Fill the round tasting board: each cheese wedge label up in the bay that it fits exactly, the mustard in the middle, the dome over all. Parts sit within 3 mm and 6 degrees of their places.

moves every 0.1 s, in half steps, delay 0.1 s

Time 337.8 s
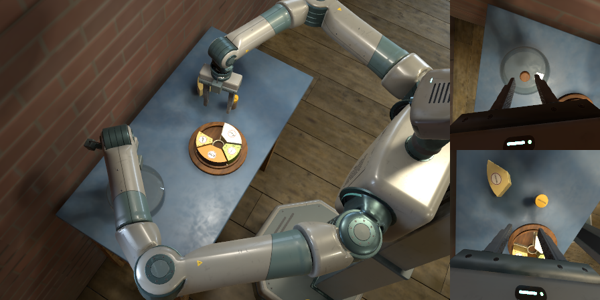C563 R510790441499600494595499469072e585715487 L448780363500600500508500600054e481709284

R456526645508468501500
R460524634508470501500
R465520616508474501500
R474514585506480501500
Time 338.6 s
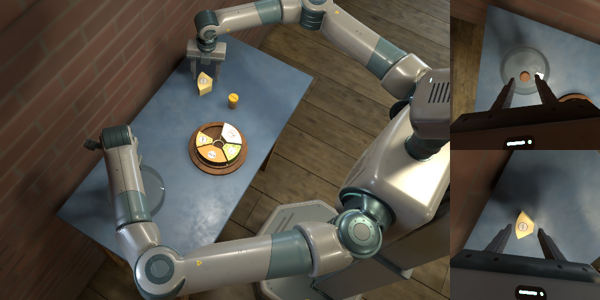C563 R500796474501600500600499493072e584718486 L448780363500600500508500600054e481709284

R503498500
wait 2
R503506500
R503516500498498501500
R503530500
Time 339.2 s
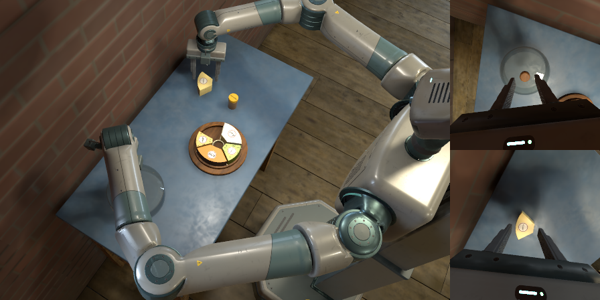C563 R500796474500600501600500493072e584718486 L448780363500600500508500600054e481709284

R501540502
R501540502
R503538500500500500497
R502528499
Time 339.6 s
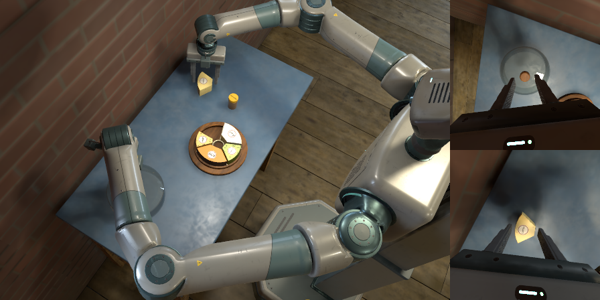C563 R500801474500600500600500494072e584722486 L448780363500600500508500600054e481709284

R502520499500500500497
R503510500
R503506500500500500497
hold
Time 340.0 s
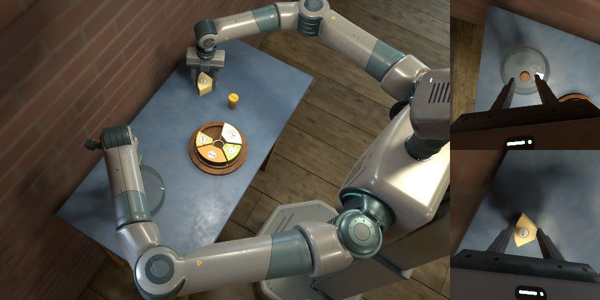C563 R500806474500600500600500494065e584724485 L448780363500600500508500600054e481709284

R503500500500500500497
hold
R504498499498500501497
hold
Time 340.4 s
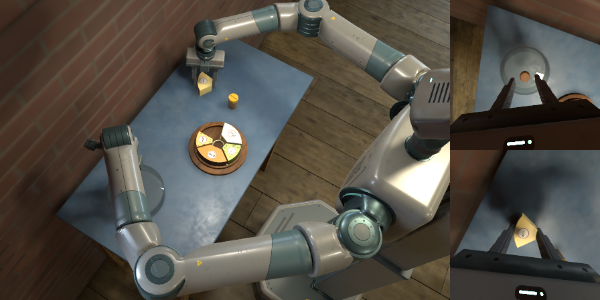C563 R500806474500600500600500494059e584725485 L448780363500600500508500600054e481709284

R503498500500500500497
R503498500
R503498500500500500497
R503494498500502500500
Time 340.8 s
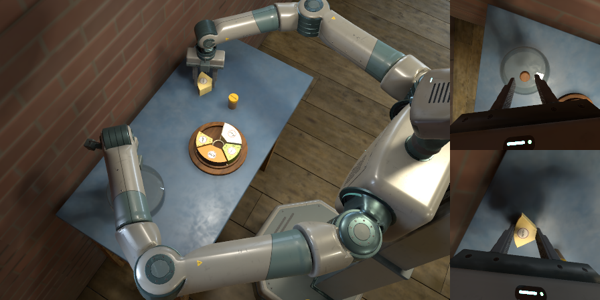C563 R500806474500600500600500494056e584725485 L448780363500600500508500600054e481709284

R506488491501506502500
R509468471501518502500
R513442442501534502500
R518418411500552500500
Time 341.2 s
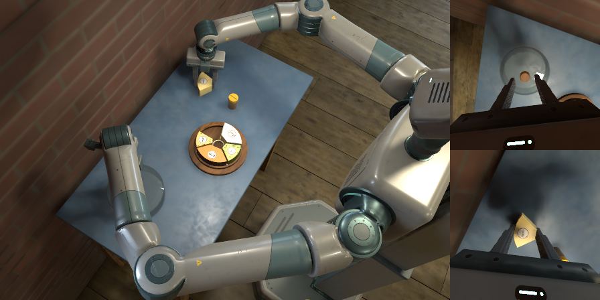C563 R500805473500600500600500491056e584724486 L448780364500600500508500600054e481709284

R522402386500566500500
R525408374499576498500e480446485
R525426367498580501500e474454477 Le499496508
R527452363498582501500
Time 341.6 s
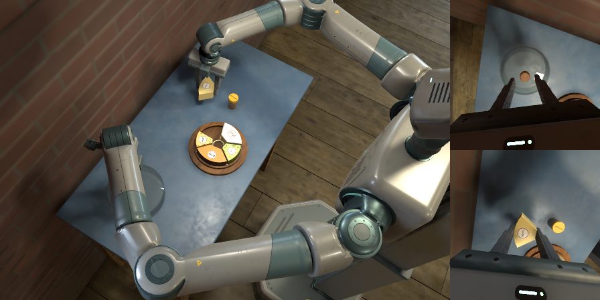C563 R502793459500600500593501464056e583716485 L448780363500600500508500600054e481709284

R527478363498582501500
R526496371499578498500
R524512382499572498500
R521518406499556498500
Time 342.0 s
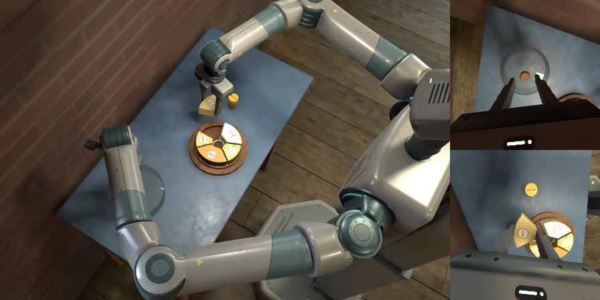C563 R506786434499600501563501422056e578711480 L448780363500600500508500600054e481708285

R515516435498538501500
R510510466498522501500
hold
hold
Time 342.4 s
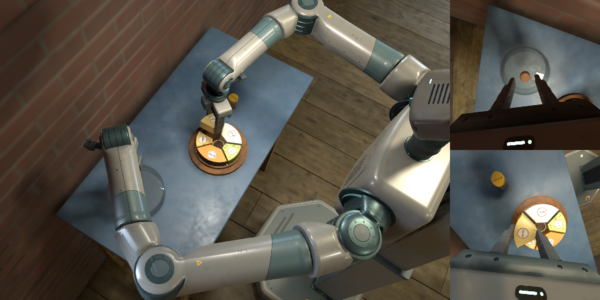C563 R509789421500600500541501409056e574713476 L448780363500600500508500600054e481708285

hold
hold
R503504500
R501512502
R501524502
